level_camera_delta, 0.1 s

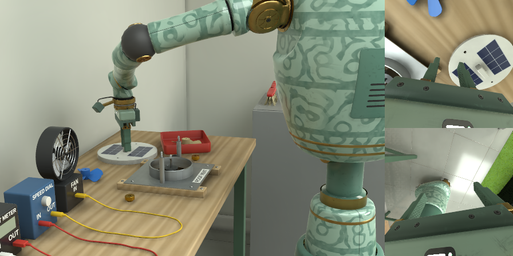R 602 554 1761, 0 100 0, 97 0 25, 110. L -212 477 1536, 0 100 0, -28 0 96, 42. Base. Camera 545, 0 27 96, 100 1 0

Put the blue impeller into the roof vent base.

R500500500 L462498463500501500500 B500500500
